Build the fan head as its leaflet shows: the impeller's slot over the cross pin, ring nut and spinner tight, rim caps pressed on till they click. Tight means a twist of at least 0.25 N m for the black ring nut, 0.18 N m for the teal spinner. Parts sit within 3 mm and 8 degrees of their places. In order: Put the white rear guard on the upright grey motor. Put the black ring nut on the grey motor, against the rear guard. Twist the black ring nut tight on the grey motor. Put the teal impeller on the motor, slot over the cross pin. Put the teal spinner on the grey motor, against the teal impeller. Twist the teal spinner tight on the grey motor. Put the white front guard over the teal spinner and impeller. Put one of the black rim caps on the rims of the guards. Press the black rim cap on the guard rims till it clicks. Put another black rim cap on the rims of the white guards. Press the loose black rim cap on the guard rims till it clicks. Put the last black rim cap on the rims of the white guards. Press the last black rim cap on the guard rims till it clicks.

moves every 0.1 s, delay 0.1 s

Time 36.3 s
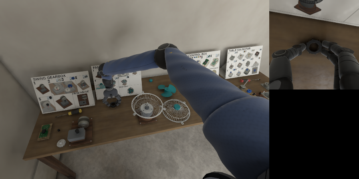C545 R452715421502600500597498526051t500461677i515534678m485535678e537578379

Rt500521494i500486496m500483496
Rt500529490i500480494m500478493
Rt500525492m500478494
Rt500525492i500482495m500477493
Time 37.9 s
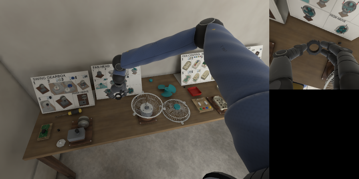C545 R466682414486594530588498547043t500466676i515529677m485533678e575553380

R551469478502488494500
R552474478498488491500
R553479478493488490500e535476487
R554483479490488489500e534478486
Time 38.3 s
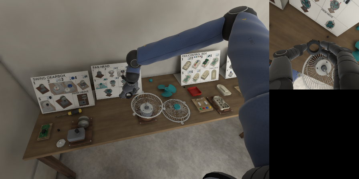C545 R490668405488594532577488563043t500466676i515529677m485533678e596542375

R554489479487489489500e532481486
R552497479485489490500
R546509482483489491500
R538522486484490493500
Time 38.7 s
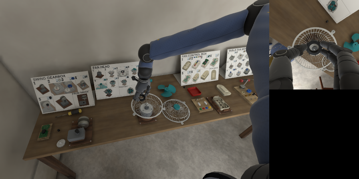C545 R512666396497599514563491577043t500466676i515529677m485533678e609534369

R522529492489494495500
R508530496
R500524498
R499515499
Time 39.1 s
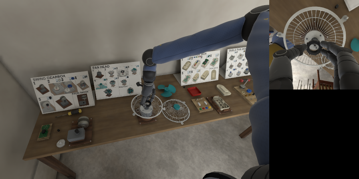C545 R520678393501600501557498582043t500466676i515529677m485533678e611539369

R499506499
R500501498
hold
hold
